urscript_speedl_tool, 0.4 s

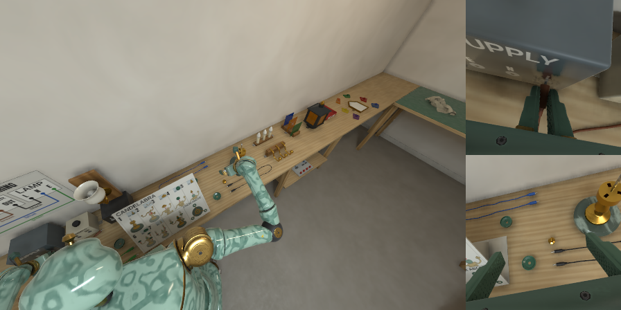R -20 742 509, -37 77 52, 82 1 57, 110. L -970 1001 124, -31 81 49, 83 -1 55, 11. Base. Camera 1048, 0 78 62, 100 1 0

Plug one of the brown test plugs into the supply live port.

speedl(in_tool([0.000, 0.000, -0.001, 0.00, 0.00, 0.00]), a=5) # right
rq_move(0) # right
speedl(in_tool([0.009, 0.000, 0.006, 0.00, -0.03, 0.00]), a=5) # left
rq_move(255) # left
set_base([0.000, 0.000, 0.000])
